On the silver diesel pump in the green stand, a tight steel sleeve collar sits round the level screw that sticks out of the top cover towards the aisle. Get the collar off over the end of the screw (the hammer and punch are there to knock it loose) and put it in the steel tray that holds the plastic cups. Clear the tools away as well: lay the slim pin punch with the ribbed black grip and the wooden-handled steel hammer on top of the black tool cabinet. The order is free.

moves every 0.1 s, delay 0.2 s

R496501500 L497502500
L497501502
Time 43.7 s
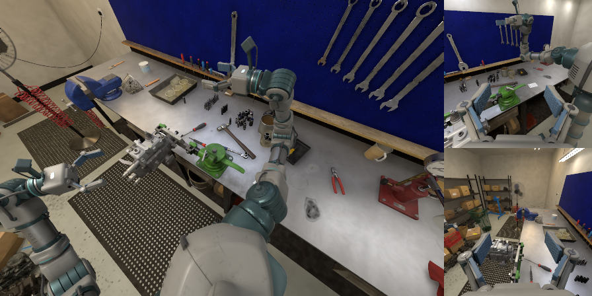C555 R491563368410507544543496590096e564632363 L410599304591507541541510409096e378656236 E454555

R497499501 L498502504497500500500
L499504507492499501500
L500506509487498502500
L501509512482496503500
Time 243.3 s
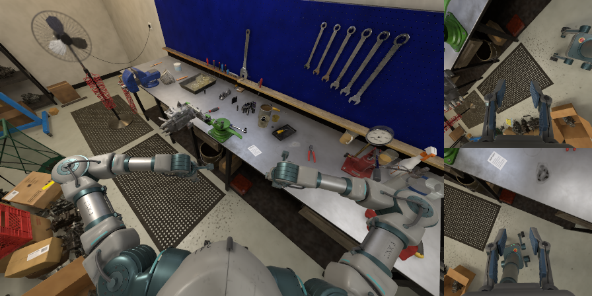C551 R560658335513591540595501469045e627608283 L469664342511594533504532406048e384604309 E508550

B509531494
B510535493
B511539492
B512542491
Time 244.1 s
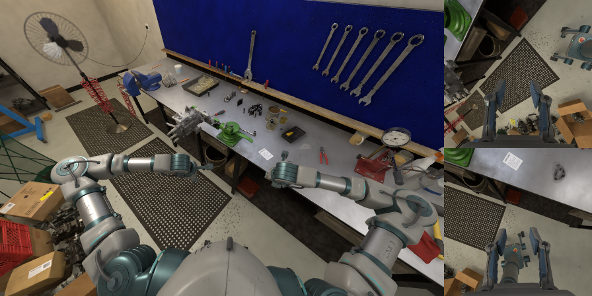C551 R560658335513591540595500469045e629608283 L469664342511594533505532406048e386604308 E508550

B517560488
B518562488
B519565488
B519567487
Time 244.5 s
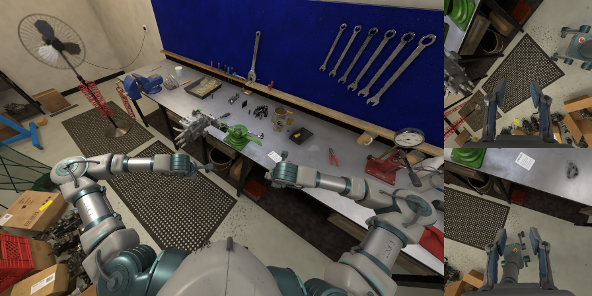C551 R560658335513591540595500469045e630608283 L469664342511594533505532406048e386604307 E508550

B523572485
B524575485
R480504521498500498500 B521574487
B520573487
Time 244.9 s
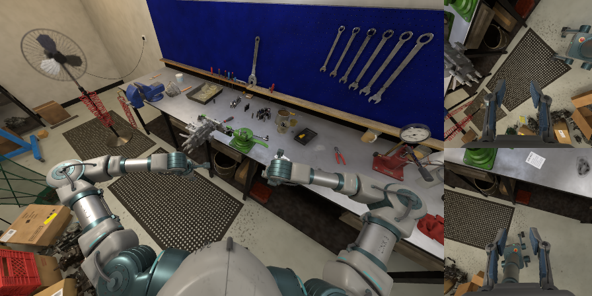C549 R552658342512590542595502469045e615608298 L461662349510593534504534406048e372606315 E508550

B520571487
B520570486
B520569486
B520570486
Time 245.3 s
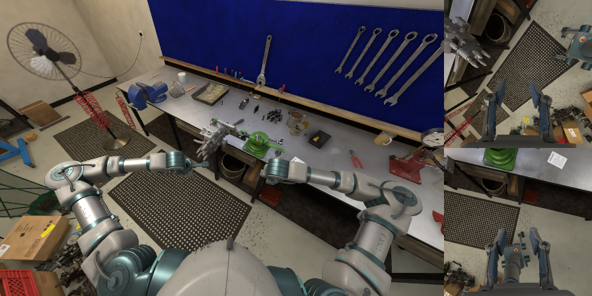C550 R556658340514590540595499469045e624608293 L465664347512594533505532406048e382607309 E509550

B520571486
B520572487
B520572487
B520572488
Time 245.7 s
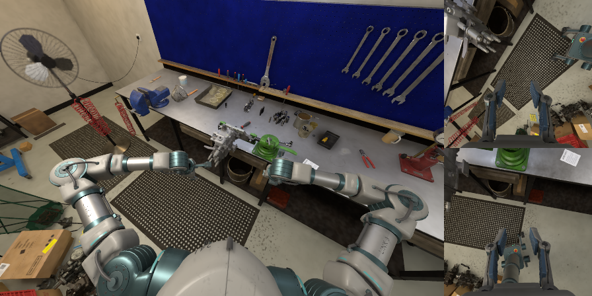C550 R556658340513591540595501468045e622608291 L465664347511594533504533406048e380606311 E508550

B520572491
B519567488
B518562487
B518558487
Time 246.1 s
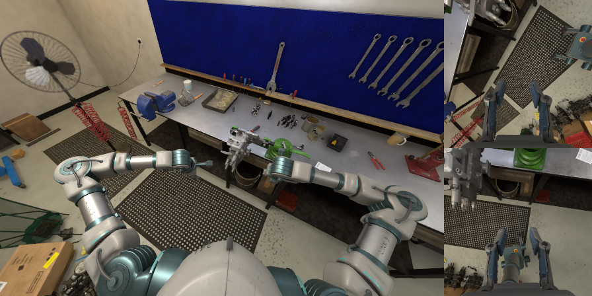C549 R562657346514590541595499469045e633610299 L470664352512593534505533406048e392607321 E509550

B517555488
B516553489
B514551490
B513549490
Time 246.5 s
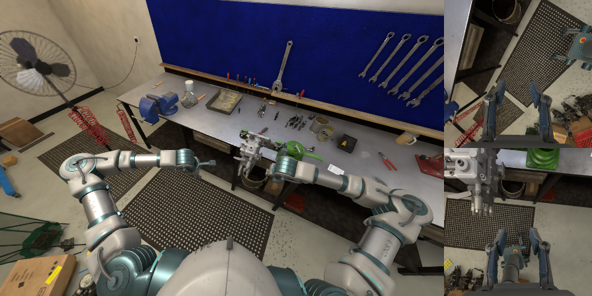C550 R565659344514591540595500468045e634611293 L473665351511594533505532406048e394606320 E508550

B512546491
B512542492
B511537493
B509533494
